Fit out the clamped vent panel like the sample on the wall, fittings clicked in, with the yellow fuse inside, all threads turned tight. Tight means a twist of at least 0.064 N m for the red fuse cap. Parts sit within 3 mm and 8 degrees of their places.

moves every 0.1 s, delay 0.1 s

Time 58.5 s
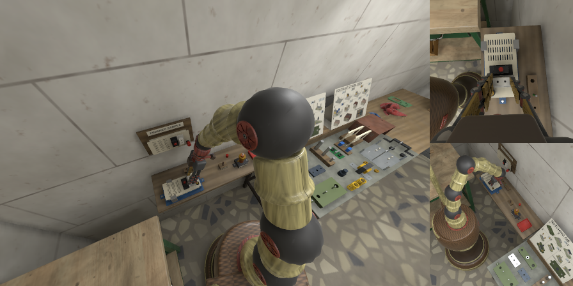C550 R466683340467593485459500591042e522539291

R501504499
R501504499
R501504500
R501504499
R502504499
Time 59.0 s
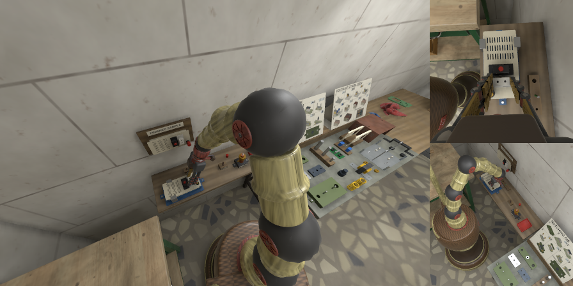C550 R465687340468594485459501591042e521540293

R502505499
R501507499500500499500
R501510499
R501512499
R501499500500500500500
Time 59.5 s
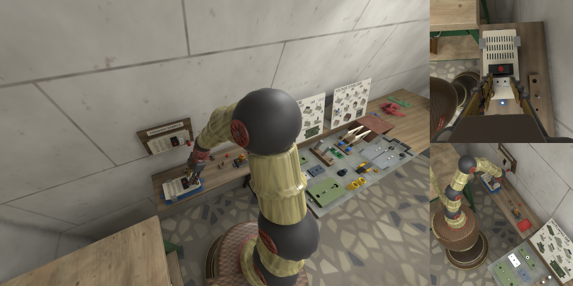C550 R465687341468593485459501591042e520541295

hold
hold
hold
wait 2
R502497499
R502496499
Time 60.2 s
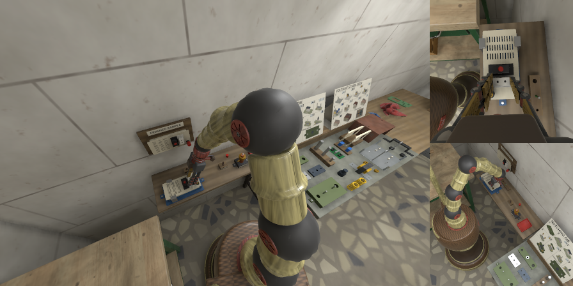C550 R465687341468594485459501591042e521541293

R502495499
hold
hold
R502498499
hold
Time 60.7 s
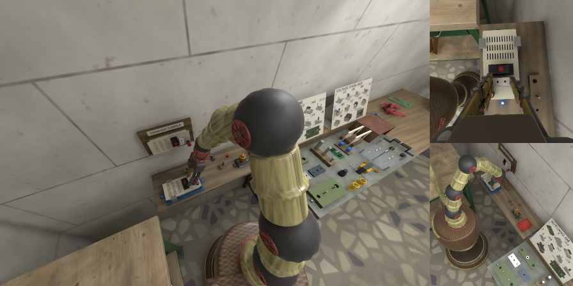C550 R466687340468594485459501591042e521540292

hold
hold
R501498499
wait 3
R501498499500500500512
R502497499
R502495499
hold
